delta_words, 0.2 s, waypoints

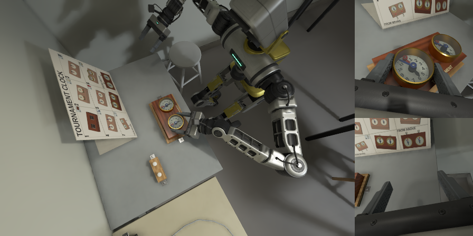R -141 624 617, -66 57 -49, -60 0 80, 87. L 10 706 231, -84 46 28, 31 0 95, 74. Base. Camera 1578, 2 94 34, 100 -2 0

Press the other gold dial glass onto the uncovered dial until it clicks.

R right 0 L right 5 down 15 near 1 tipnear 1 tipright 2 close 12 B500500500
